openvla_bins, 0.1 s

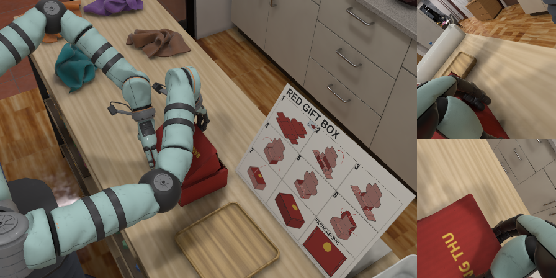R -51 -20 1274, -25 82 52, 65 -25 72, 53, tips 13 9 105, 17 76 105, 3 74 105. L -166 53 1310, 1 70 71, -39 -65 65, 53, tips 13 -6 105, 18 -72 106, 4 -72 105. Base. Camera 1897, 0 -68 -74

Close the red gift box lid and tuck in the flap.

129 131 131 126 127 129 117 128 128 128 128 128 128 128 128 128 128 128 128 128 128 128 170 128 128 128 128 128 128 128 128 128 128 128 128
